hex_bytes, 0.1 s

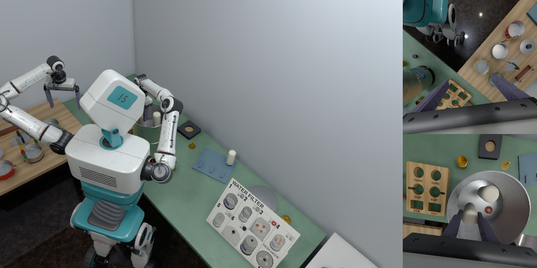R -196 1305 1364, 0 100 0, 70 0 -72, 44. L -579 1180 1267, 0 100 0, -100 0 -5, 128. Base. Camera 1586, 8 72 69, 99 -11 0

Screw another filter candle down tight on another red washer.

8028058017FE801A8BB78800800800800800800000800800800
